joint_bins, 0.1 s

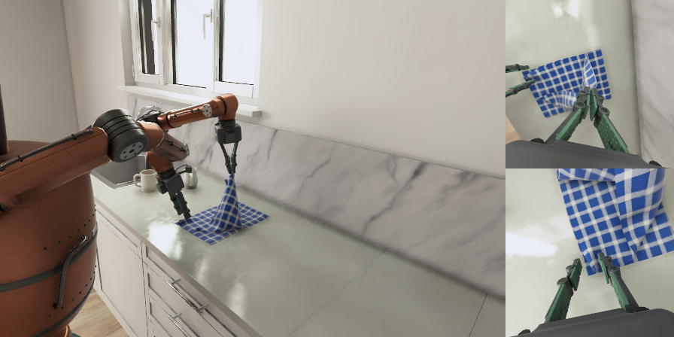R joints 131 -8 -102 64 -61 51 47, 388 388 958, 24 24 -94, 70 -71 0, 40. L joints 71 86 -43 104 95 -106 -38, 571 482 1118, 10 10 -99, 95 28 12, 3. Torso joints 367. Camera 644 -746 1524, 1 95 -31, 100 0 5

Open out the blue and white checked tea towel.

128 127 127 125 133 131 139 75 128 128 128 128 128 128 128 10 128
